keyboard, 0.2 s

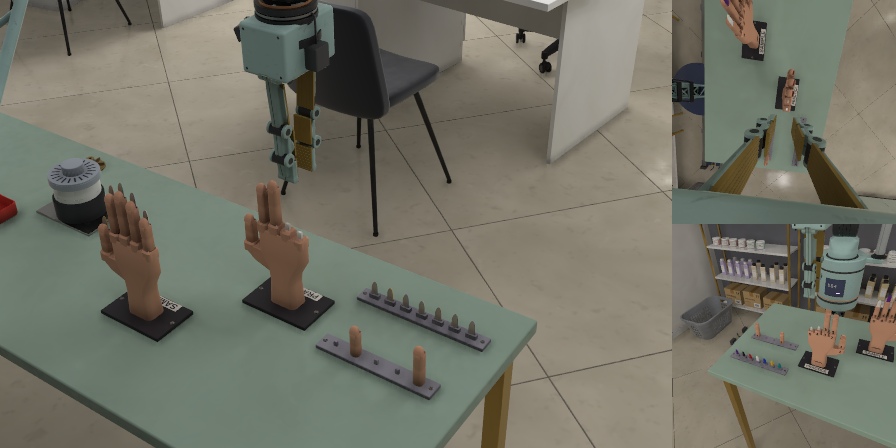R -85 719 1238, 0 100 0, 58 0 81, 32. Camera 1869, -2 56 83, 100 3 0

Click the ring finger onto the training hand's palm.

> d32 f12 s32
